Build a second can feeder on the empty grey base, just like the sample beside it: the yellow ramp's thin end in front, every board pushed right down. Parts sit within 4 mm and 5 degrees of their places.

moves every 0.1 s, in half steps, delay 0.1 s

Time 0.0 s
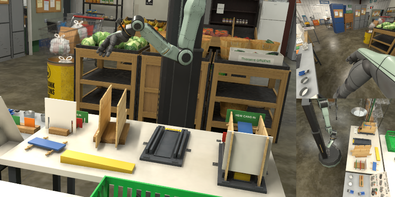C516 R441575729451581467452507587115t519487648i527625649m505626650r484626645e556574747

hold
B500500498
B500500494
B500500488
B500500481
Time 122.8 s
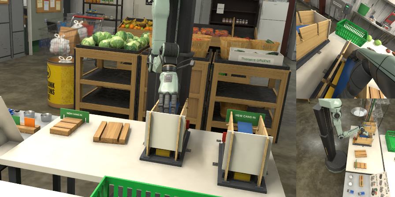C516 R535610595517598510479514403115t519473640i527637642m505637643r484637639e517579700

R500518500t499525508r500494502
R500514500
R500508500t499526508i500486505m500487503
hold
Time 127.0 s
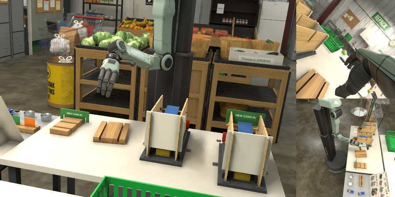C516 R459600614482592464505465407078t519503649i527601650m505599650r484599645e524579718

R429544564505502515500t500511500i500489500m500495500r500495500
R433546567507504514500t500511500i500495500m500495500r500495500
R434546569511504513500t500511500i500496500m500496500r500496500
R435546566513506509500t500505500i501500500m500499500
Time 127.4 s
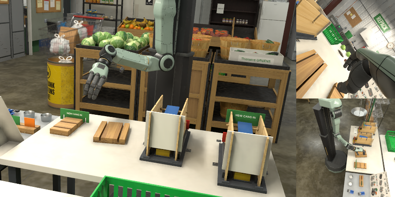C516 R442609628471590466508467406053t519517649i527588650m505589650r484589645e526579716

R438544560515506508500t501507499i500494499m500497499
R444538554516504505500t500500501i500499500m500499500
R454536543515504504500t500502500i500499500
R467534532511504504500t500507499i500498500m500498500
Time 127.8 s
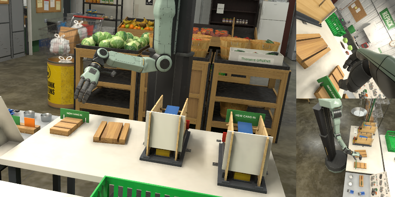C516 R428619642465591476506476403041t520524648i527584649m505585649r484586645e523579713

R482530518507502501500t501521495i500490498m500495498
R493522508t500501500i500501500m500501500
R499512503503500501500i500504501
R500504500
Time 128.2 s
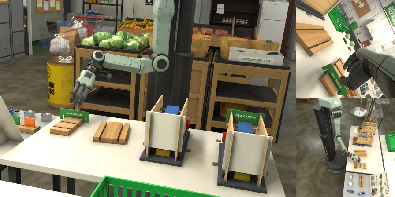C516 R423625647464591481505481402025t520537646i527580648m505582649r484586645e520579712

hold
hold
R496510502
R491522504
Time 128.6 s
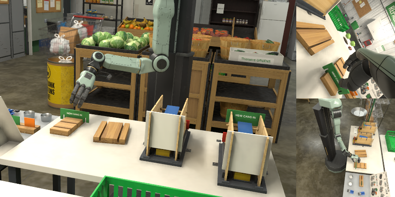C516 R423626647464591481505482402039t520527648i527585650m505586650r484586645e520579712

R487530504500502500500
R486536503
R487534502
R488530504
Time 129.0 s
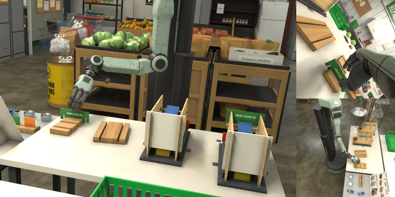C516 R420632648464591482504482402039t520527648i527585650m505586650r484586645e518579711

R490524503
R495516503
R498508501
R498502501
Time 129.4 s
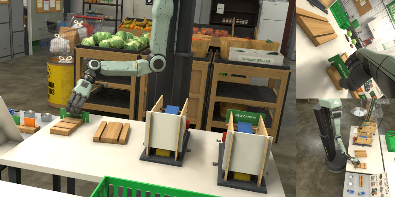C516 R418638649464591482504482402039t520527648i527585650m505586650r484586645e516579711

hold
hold
Rt500509500i500492500m500492500r500492500
Rt500520499i501488499m499492502
Rt501522497i501485496m499492501
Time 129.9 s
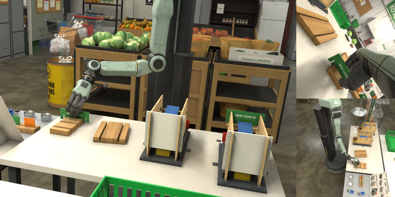C516 R418638649463591482504482402030t520532649i527581650m505581650r484582645e515579711

Rt502523495i500485495m500492501
Rt503516496i499485494m501491499
Rt504521494i499486495m501490499
Rt504524491i499486494
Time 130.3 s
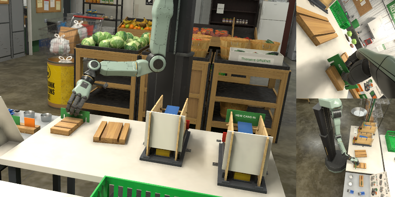C516 R418638649463591482504482402002t521550647i528571647m505571651r484578645e515579711

Rt505528488m500495499
Rt505531484m500492497
Rt506532483m500490496
Rt506533481
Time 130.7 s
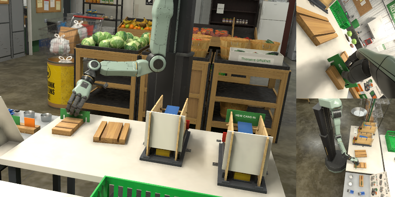C516 R418638649463591482504482402000t521553647i528574648m505570652r484578645e515579711

hold
R500498500
R500490500
R500480500
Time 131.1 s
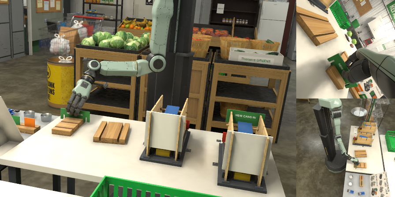C516 R418638649464591482504482402000t521555646i528575648m504571652r484578645e515579711

R502472499
R502468499
R500474500
R500482500
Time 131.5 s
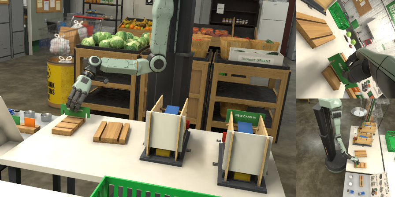C516 R418631649463591482504482402000t522555646i528575648m504571652r484578645e516579711

hold
hold
R500498500
hold
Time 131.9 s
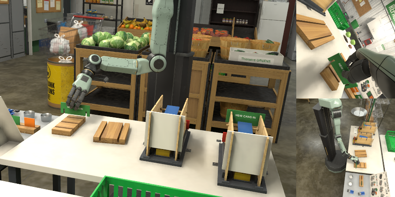C516 R418630649464591482504482402000t522556646i528575648m504571652r484578645e516579711

R502498499
R510494493
R520484486500498500500
R532474479499496498500
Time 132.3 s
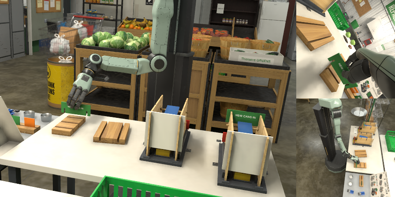C516 R420629648464591482504482402000t522556646i528575648m504571652r484578645e517579711

R544468471498496496500
R555460462499496494500
R563452455499496494500
R568450453499496494500
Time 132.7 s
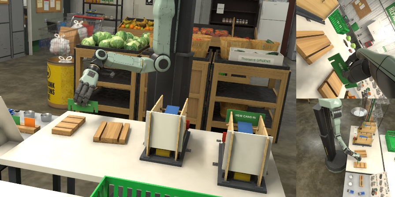C516 R430621640467592480507482402000t522556646i528575648m504571652r484578645e521579713

R573450450498496492500
R573448448498496492500
R573450448500496491500
R575452449501496493500
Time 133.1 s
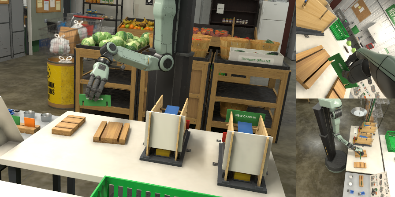C516 R447609629472594480508481402000t522556646i528575648m504571652r484578645e525579716

R576452451501498493500
R579452456500498491500
R581452460501500493500
R583454465502502495500
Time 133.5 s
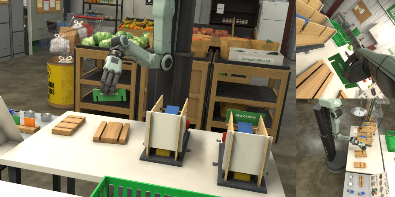C516 R464599619477596481508483402000t522556646i528575648m504571652r484578645e524579719

R587456472504502494500
R587460477
R584466480501502497500
R581474487502504499500
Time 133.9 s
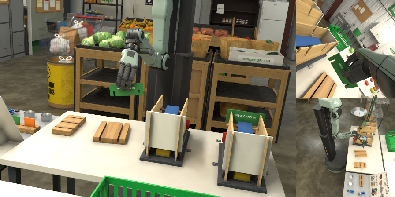C516 R484589613479597484506485401000t522556646i528575648m504571652r484578645e521579720

R579480488501502502500
R577486488499502503500
R575490494497502504500
R574492501497502504500
